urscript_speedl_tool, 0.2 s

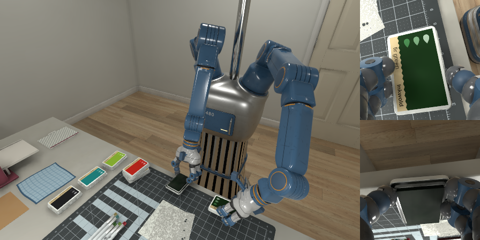R 17 611 575, -18 93 -33, 76 -8 -65, 49, tips 0 -36 115, 15 36 117, -15 35 117. L 164 579 402, -49 82 28, 64 13 76, 55, tips 0 39 116, 15 -35 117, -15 -42 118. Camera 638, 0 53 85, 100 0 0

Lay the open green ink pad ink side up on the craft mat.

speedl(in_tool([0.021, -0.003, -0.007, 0.00, 0.00, 0.00]), a=5) # right
rq_move(151) # right
set_thumb([0.000, 0.000, 0.000]) # right
set_index([0.000, 0.000, 0.000]) # right
set_middle([0.000, 0.000, 0.000]) # right
speedl(in_tool([0.000, 0.000, 0.000, 0.00, 0.00, 0.00]), a=5) # left
rq_move(166) # left
set_thumb([0.000, 0.000, 0.000]) # left
set_index([0.000, 0.000, 0.000]) # left
set_middle([0.000, 0.000, 0.000]) # left
